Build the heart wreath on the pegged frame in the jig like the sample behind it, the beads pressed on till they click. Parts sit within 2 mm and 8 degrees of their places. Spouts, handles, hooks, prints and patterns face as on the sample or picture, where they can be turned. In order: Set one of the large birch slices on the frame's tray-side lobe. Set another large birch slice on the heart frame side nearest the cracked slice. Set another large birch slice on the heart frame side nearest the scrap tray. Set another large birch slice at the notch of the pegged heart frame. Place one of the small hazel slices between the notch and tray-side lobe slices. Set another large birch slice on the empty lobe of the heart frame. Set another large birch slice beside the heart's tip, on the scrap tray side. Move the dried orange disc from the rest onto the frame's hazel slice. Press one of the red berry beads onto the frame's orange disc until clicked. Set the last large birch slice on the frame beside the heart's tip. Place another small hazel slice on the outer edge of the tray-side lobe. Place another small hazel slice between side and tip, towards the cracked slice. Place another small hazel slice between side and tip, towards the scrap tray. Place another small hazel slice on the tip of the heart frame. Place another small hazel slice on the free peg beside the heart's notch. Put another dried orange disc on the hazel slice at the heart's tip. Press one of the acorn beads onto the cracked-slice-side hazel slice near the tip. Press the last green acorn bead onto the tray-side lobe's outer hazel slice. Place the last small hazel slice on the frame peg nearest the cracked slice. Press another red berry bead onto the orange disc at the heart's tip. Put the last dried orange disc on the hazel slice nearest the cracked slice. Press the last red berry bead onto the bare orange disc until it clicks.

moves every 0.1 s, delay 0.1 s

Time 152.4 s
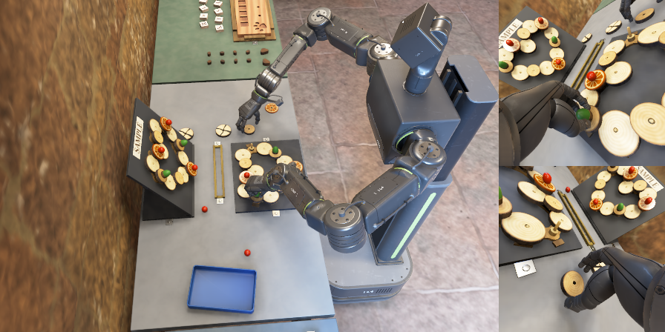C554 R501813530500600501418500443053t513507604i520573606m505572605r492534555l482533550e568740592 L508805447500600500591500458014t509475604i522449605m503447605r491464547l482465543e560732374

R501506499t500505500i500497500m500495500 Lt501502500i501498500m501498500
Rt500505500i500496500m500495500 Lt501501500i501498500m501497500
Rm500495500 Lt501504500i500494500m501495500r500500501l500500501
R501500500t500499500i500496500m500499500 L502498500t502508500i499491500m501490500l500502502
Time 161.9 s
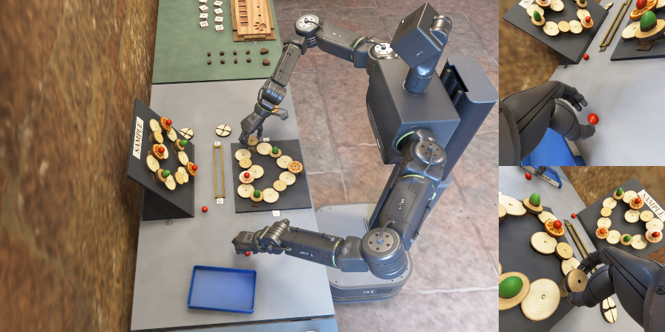C554 R503801502500600500418500443040t513512604i520565605m506566605r492536547l482535543e555739582 L500808397500600500590500457033t512484604i520438605m505438605r492466555l482467550e580730357

Rt500513498
Rt500511499i499495499
hold
hold
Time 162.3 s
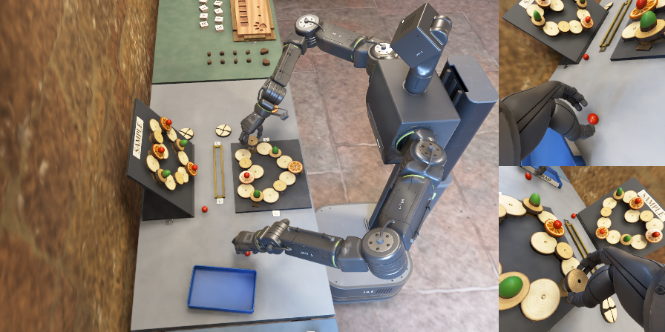C554 R503801503500600500418500443041t513513604i520566605m506566605r492536547l482535543e555739582 L500808397500600500590500457033t512484604i520438605m505438605r492466555l482467550e580730357

R501500500 L501500501
R501502500t501513498 L501501501
R501504500t501515498i499494500m499493499 L501503500
R501504501t501516497i499493499m499492498 L501504500
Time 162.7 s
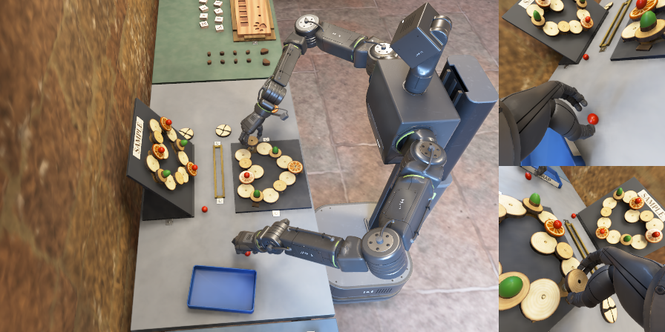C554 R503801502500600500418500443040t513513604i520566605m506566605r492536547l482535543e555739582 L500808397500600500590500457033t512484604i520438605m505438605r492466555l482467550e580730357

R501504501 L501504500
R501504501t501511498i500495499m500494498 L501503501
R501504500m500494499 L501503501
R501504500t500511499 L501503501
